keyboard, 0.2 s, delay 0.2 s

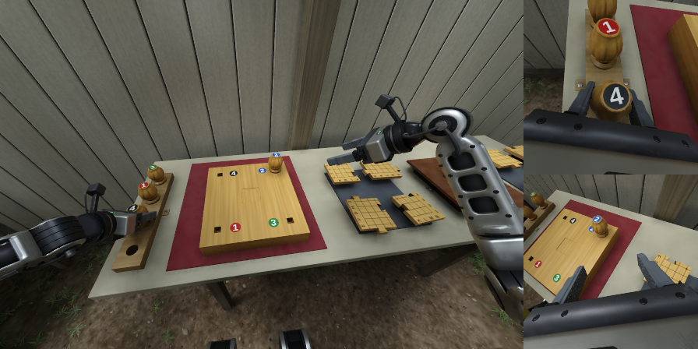R 219 290 397, -56 67 50, 67 0 74, 85. L -367 457 311, 8 70 71, 99 1 -11, 52. Base. Camera 1267, 0 68 73, 100 0 0

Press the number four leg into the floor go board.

L> r18 x10
